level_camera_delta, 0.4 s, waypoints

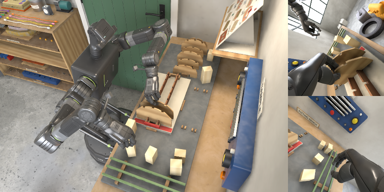R -137 830 463, 3 100 -1, 93 -3 -37, 16, tips 15 32 124, 24 62 125, 7 62 125, -10 40 66, -21 39 60. L -9 920 736, 35 91 -24, 38 9 92, 2, tips 15 -37 124, 24 -54 126, 6 -54 125, -10 -43 55, -22 -42 50. Base. Camera 1071, -6 76 65, 100 8 0

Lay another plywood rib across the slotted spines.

R500500500500500500499t500500500i500500500m500499500r500501499l500500499 L500508500500500500499t502489497i498506498m500506497r500501500l501500500 B500500500
